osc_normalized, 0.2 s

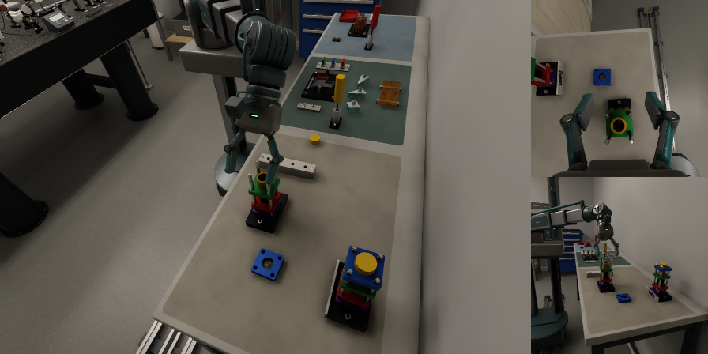R 704 435 186, 60 -1 -80, -2 -100 0, 73. Camera 1009 624 572, -59 -30 -75, -37 93 -8

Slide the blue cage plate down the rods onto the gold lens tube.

[0.197, 0.055, -0.181, 0.003, 0.082, -0.010, -0.53]
